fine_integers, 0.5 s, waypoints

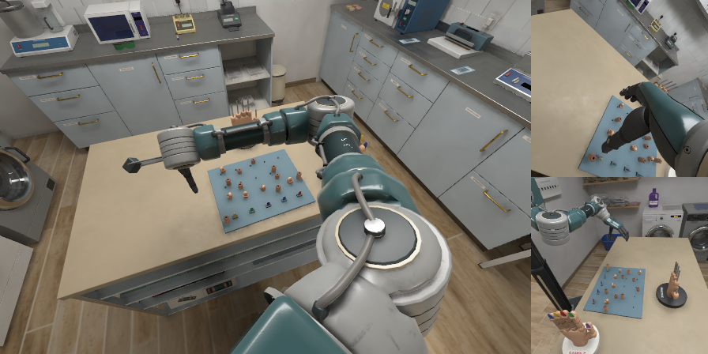R 530 -190 217, -2 0 -100, 90 -43 -1, 96, tips 15 -12 123, 21 106 124, 4 106 125, -13 107 122, -28 104 102. Base. Camera 105 -57 717, 41 -44 -80, -73 -68 0
52997,-19035,21683,-26520,-16717,218,9600,1504,-1207,12306,2109,10569,12423,397,10637,12531,-1253,10676,12160,-2815,10442,10219,0,0,0

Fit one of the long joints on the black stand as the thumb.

53128,-18988,21626,-26510,-16721,255,9600,1492,-1200,12307,2112,10562,12425,393,10631,12533,-1256,10666,12164,-2816,10434,10224,-5957,-10488,1672
